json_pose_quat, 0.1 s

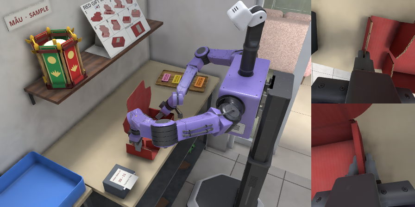R 504 -25 828, 57 1 -82, 4 -100 2, 14. L 474 294 874, 0 3 -100, 5 -100 -3, 2. Base. Camera -45 1104 1947, 35 -69 -63, -91 -42 -3
{"right": {"position": [0.504, -0.025, 0.828], "rotation": [0.002, 0.954, 0.021, 0.300], "gripper": 0.014}, "left": {"position": [0.474, 0.294, 0.874], "rotation": [0.016, -1.000, -0.023, -0.001], "gripper": 0.002}, "base": [0.000, 0.000, 0.000]}

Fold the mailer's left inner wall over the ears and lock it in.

{"right": {"position": [0.506, -0.025, 0.821], "rotation": [0.007, 0.951, 0.022, 0.308], "gripper": 0.012}, "left": {"position": [0.476, 0.275, 0.893], "rotation": [0.093, -0.995, -0.023, 0.002], "gripper": 0.000}}
